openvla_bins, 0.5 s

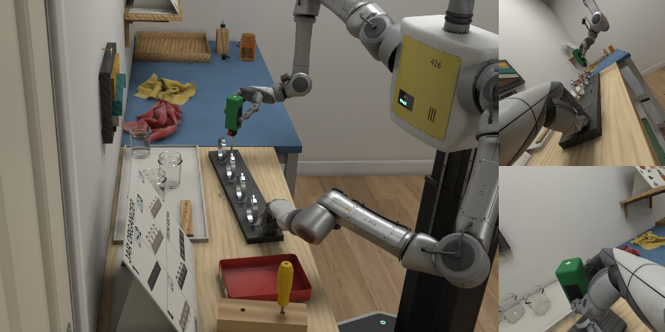R -47 -165 2038, -61 75 -26, -75 -44 49, 37, tips 14 23 134, 25 75 135, 5 76 136, -11 74 130. L 68 171 1723, -28 58 76, 39 79 -46, 0, tips 19 -55 132, 24 -62 136, 6 -50 132, -11 -55 131. Camera 968, 6 -89 -46

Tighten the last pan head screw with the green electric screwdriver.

128 128 128 128 128 128 55 128 128 128 128 128 128 128 128 128 128 128 128 128 128 128 128 128 128 0 128 128 128 128 128 128 128 128 128 128 128 128
